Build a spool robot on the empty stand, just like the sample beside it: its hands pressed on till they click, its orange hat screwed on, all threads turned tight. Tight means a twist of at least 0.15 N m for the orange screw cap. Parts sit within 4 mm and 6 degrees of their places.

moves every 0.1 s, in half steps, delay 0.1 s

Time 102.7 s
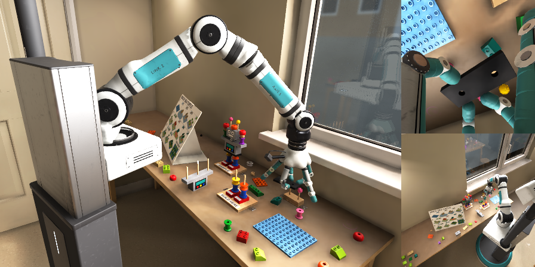C521 R583625463502600500574499567037t500471632i600467640m514521632r486521632l401468641e506499454

R383454538501516503500
R385460532501514503500
R396468527501512503500
R423492518501508503500
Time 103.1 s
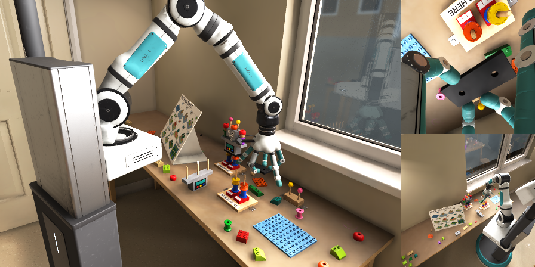C521 R558616472501600500581499558037t500471632i600467640m514521632r486521632l402468641e490482457

R455510511
R481512504
Rm500495498r500494497
hold
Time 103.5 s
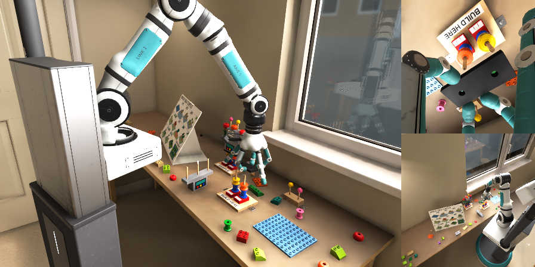C521 R550617474500600500583500556037t500471632i600467640m514521632r486521632l402468641e484478458

hold
hold
R498498499500502500500
R499498497
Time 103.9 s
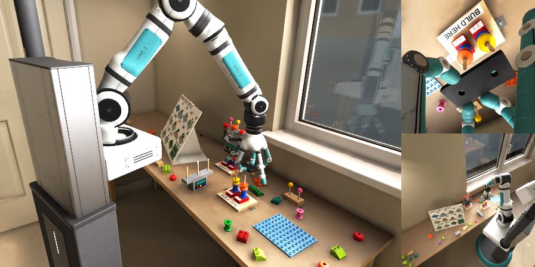C521 R550617474500600500583500556037t500470632i600467640m514521632r485520632l402468641e484478458

hold
hold
R496500499
R487504501504498498500
R479508503507498497500
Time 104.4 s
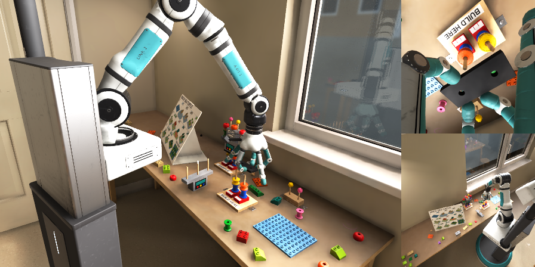C521 R550617474500600500583500556037t500470632i600467640m514521632r485520632l402468641e484478458

R477514502507498497500
R482520502505498496500
R487518501504500498500
R493514500503500499500
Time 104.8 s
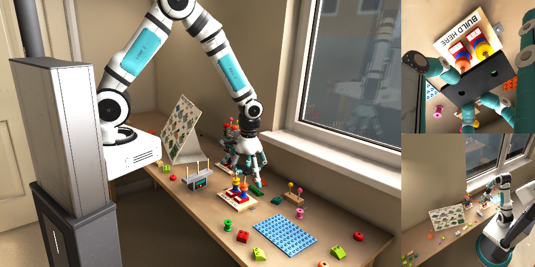C521 R546621475502600504582496557037t500470632i600467640m514521632r485520632l402468641e484477458

R498510499
R498510499
R498508499m501495498r499494498
R498508499
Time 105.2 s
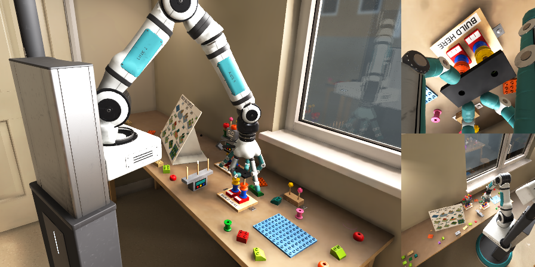C521 R545623475503600506582495557037t500470632i600467640m514521632r485520632l402468641e485478458

hold
R498500499
hold
hold
R498516499
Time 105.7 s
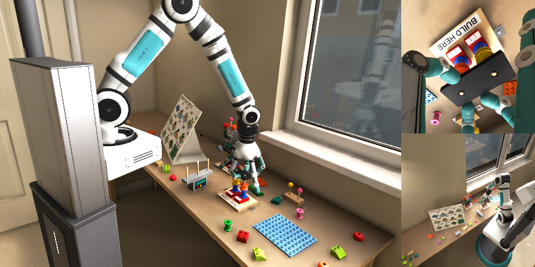C521 R545625475502600506582495557037t500470632i600467640m514521632r485520632l402468641e486479458

R498532499
R498538499
R498532499
R498518499
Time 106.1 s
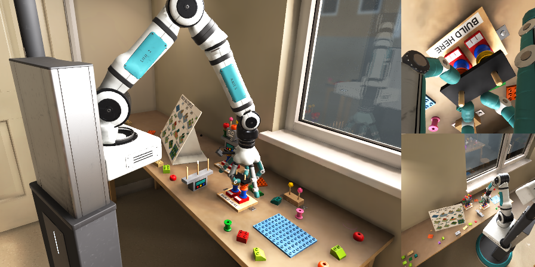C521 R545631475502600506582495557038t500470633i600467640m515520632r485520632l402468641e490482459

hold
hold
Rt500504498m501496499r500496498
R498502499t500501499m500499499r500499499l499500500
Rt500499500m500501500r500501500
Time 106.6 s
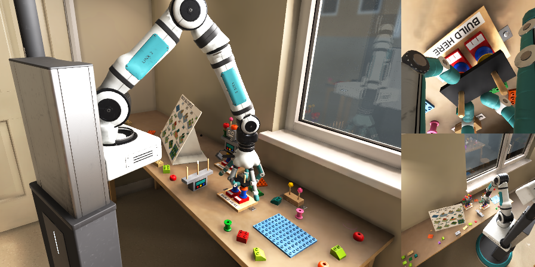C521 R545633475503600506582495557038t500470632i600467640m515520632r485520632l402468641e492484460

Rr499501500
Rt500499500m501501500
Rt500499500r499501500l501500501
Rt500497502m503503500r498503500
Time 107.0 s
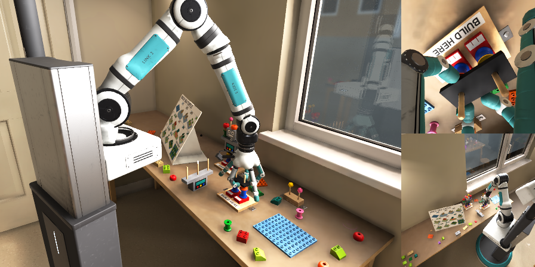C521 R545633475502600506582495557040t500468632i600467640m515522632r484521632l401468641e492484460

Rt500493506i504499497m505507504r495507504l496498497
Rt500496505i508497493m505507505r495507505l493497494
Rt500499502l491497493
R498496499t500501500i506498495l493498495
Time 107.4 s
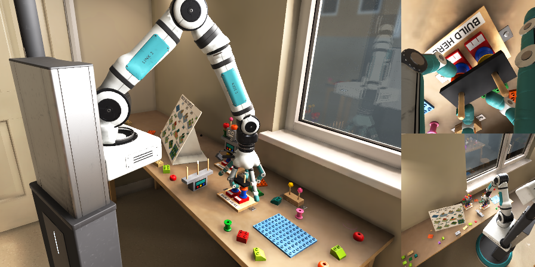C521 R545633475502600506582495557054t500463637i603467638m520528636r480527636l399467639e492484460

R498480499i506498496m501501501l489497490
R498462499l493498493
R497444498i508498493l494498495
R496434499500504500500
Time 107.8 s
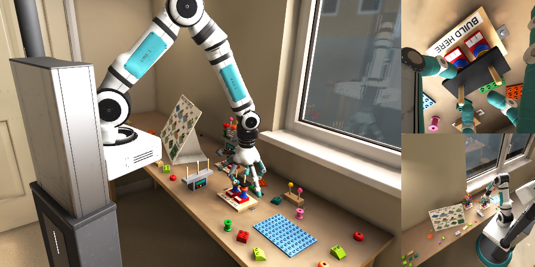C521 R545628475503600506582495557056t500464637i607465634m521529637r479529637l390464631e489481459

R484440506499516502500
R472452513499526502500
R470466516499526502500
R475478512501520503500
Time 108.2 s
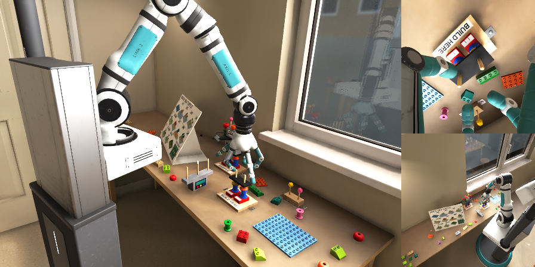C521 R541616477503600505589495545056t500464637i612464630m521529637r479529637l387463629e479474458

R484490506
R494496501500504500500
hold
hold
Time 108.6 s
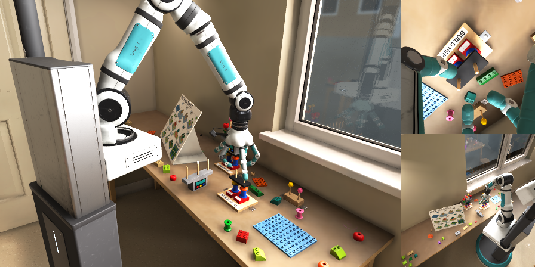C521 R538614478502600504592496539056t500464637i612464630m521529637r479529637l387463629e475472458

hold
Rt500493505m504506505r496506505
Rt500476511m514519511r486520511
Rt500460511m522530511r478530511
Rt500458504m526536504r474536504
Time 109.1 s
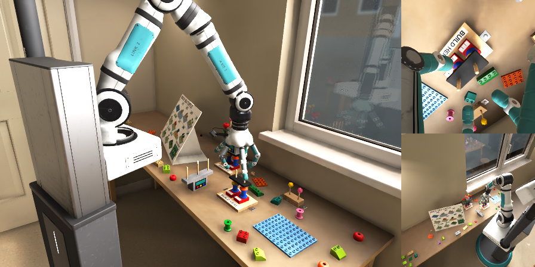C521 R538614478502600504592496539084t500449646i612464630m529540646r471540645l387463629e476472458

Rt500472499m519526499
Rt500485497m511515497r489516497
Rt500492498
Rt500495499
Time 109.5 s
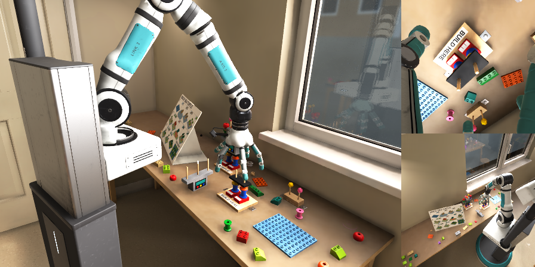C521 R538614478502600504592496539158t500413647i612464630m552571647r448571647l387463629e476472458

Rt500498500
hold
R496498499t500505500m499499500r501498500
R480498508500510500500t500509500m497496500r503495500
R463496519500522500500t500511500m495493500r505493500
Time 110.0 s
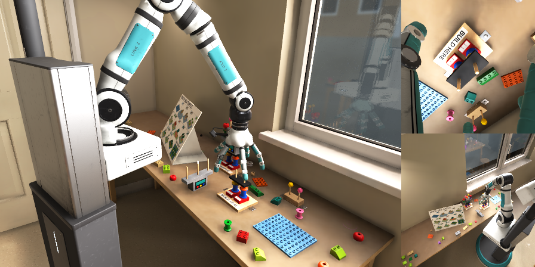C521 R538614478502600504592496539158t500411647i612464630m552572647r447573646l387463629e475472458

R442496529501540503500t500511500m494492500r506492500
R427496538499558504500t500508500m494492500r506492500
R423496540499568504500t500506500m494491500r506491500
R424496538499572504500t500504500m494491500r507491500
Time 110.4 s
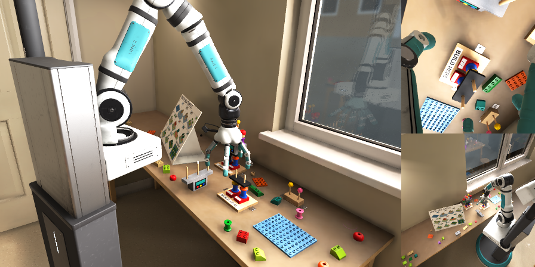C521 R529614483502600504599498516141t500423647i612464630m546564647r453564647l387463629e469469460

R424502538498576503500t500505500m494491500r507491500
R424510538498576503500t500506500m494491500r507491500
R428522536499572502500t500507500m494491500r507491500
R436534532501564503500t500507500m493491500r507490500
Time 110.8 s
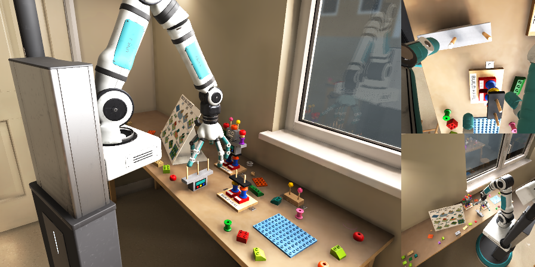C521 R510615493501600501590499456117t500431647i612464630m538552647r462552647l387463629e461467463

R457540522501548503500t500508500m493491500r507490500
R479540510500530500500t500508500m493491500r507490500
R493524503500514500500t500508500m497495500r503496500
R498506499502504501500t500508500m497496500r503496500
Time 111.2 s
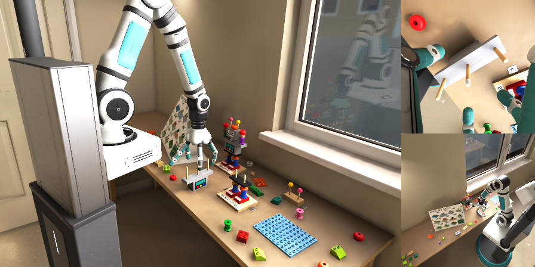C521 R500622498500600500569499427095t500439647i612464630m531543647r469542647l387463629e464470470

Rt500509500m497497500r502497500
Rt500510500
Rt500503499i499500500m497496499r503496499l501500501
Rt500501500i500500499m500499500r500499500l500500499
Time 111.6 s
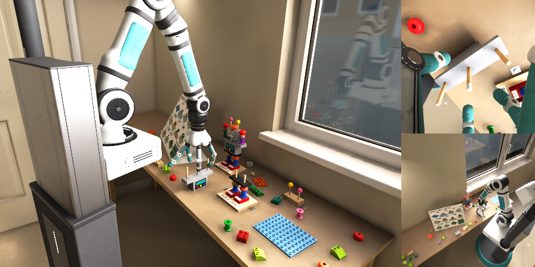C521 R500624499500600500566500425078t500451647i612464630m527538647r473537647l387463629e464470471

R499502497t500503500m499498500r501499500
R501514498t500505500m498496500r502497500
R502530501t500505500m497496500r503496500
R503544502t500505500m497496500r503496500
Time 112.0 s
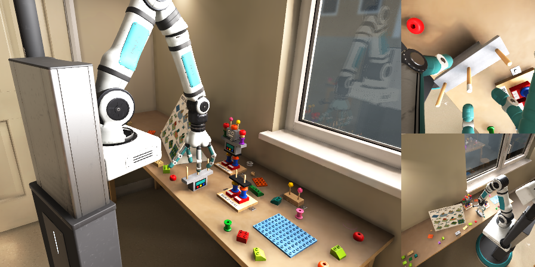C521 R500625499500600500566500425074t500454647i612464629m526536647r474536647l390464632e466471471

R502552501t500505500m497496500r503496500
R501550498t500505500m497496500r503496500l496499496
R499542497t500505500m497496500r503496500
R499530497t500505500m497496500r503496500
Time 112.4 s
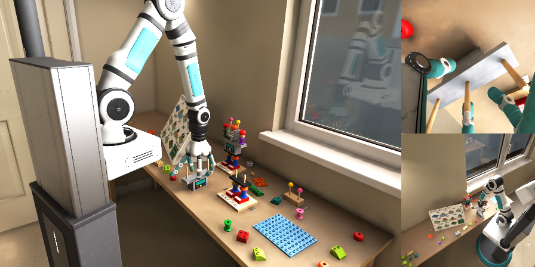C521 R501636499500600500566500425060t500461647i612464629m522530647r478530646l391465633e474477478

R498520499t500505500m497496500r503496500
Rt500505500m497496500r503496500
Rt500505500m497496500r503496500
R499498497t500505500m497496500r503496500
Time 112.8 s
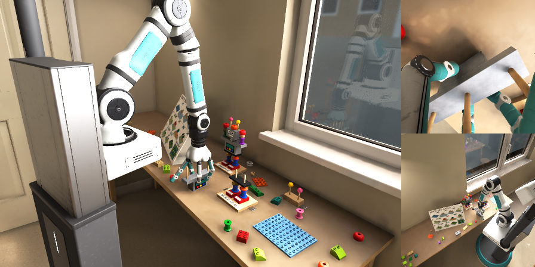C521 R501641499500600500566500425048t500467647i612464629m519526647r481526647l391465633e478481481

Rt500505500m497496500r503496500
Rt500505500m497495500r503496500
Rt500503500m496495500r503496500
Rt500504498i500500501m497496498r502497498
